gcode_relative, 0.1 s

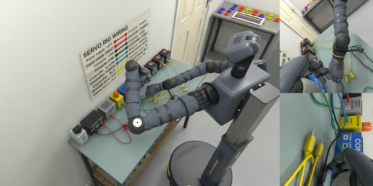R 527 202 13, 67 -4 -74, 6 100 0, 11, tips 15 29 123, 16 67 124, 7 44 73, -10 40 65, -22 39 58. L 408 324 273, 0 0 -100, -38 92 0, 27, tips 15 -26 124, 24 -68 125, 6 -68 125, -10 -40 66, -22 -39 60. Base. Camera -368 835 1172, 58 -36 -73, -52 -86 0

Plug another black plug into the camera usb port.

T1 G91 G1 X0.0 Y0.2 Z3.2 A0.0 B0.0 C0.0 S0.0
T1 M100 (thumb) -0.4 -2.8 1.3
T1 M100 (index) -0.5 2.7 1.5
T1 M100 (middle) 0.0 0.0 -1.4
T1 M100 (little) 0.4 1.1 -1.2
T2 G91 G1 X0.0 Y0.0 Z0.0 A0.0 B0.0 C0.0 S27.5
